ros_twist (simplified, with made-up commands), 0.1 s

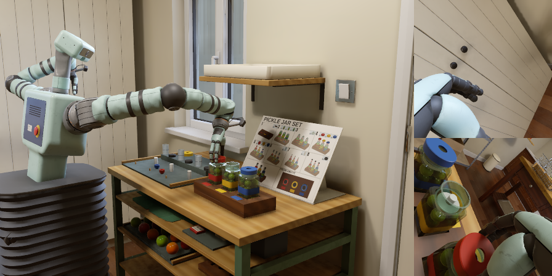R 478 -470 146, 0 0 -100, -89 -46 0, 64, tips 13 2 105, 20 78 106, 5 79 106. L 305 468 346, 0 -1 -100, -41 -91 1, 81, tips 13 10 103, 18 -89 104, 3 -90 105. Base. Camera -529 -1642 525, 62 76 -19, 78 -63 -1

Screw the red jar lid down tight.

right_twist: {linear: {x: 0.000, y: 0.000, z: 0.000}, angular: {x: 0.00, y: 0.01, z: 0.52}}
right_gripper: {position: 0.062}
right_thumb: {thumb_x: 0.000, thumb_y: 0.000, thumb_z: 0.000}
right_index: {index_x: 0.000, index_y: 0.000, index_z: 0.000}
right_middle: {middle_x: 0.000, middle_y: 0.000, middle_z: 0.000}
left_twist: {linear: {x: 0.000, y: 0.000, z: 0.000}, angular: {x: 0.00, y: 0.00, z: 0.00}}
left_gripper: {position: 0.081}
left_thumb: {thumb_x: 0.000, thumb_y: 0.000, thumb_z: 0.000}
left_index: {index_x: 0.000, index_y: 0.000, index_z: 0.000}
left_middle: {middle_x: 0.000, middle_y: 0.000, middle_z: 0.000}
cmd_vel: {linear: {x: 0.000, y: 0.000}, angular: {z: 0.00}}
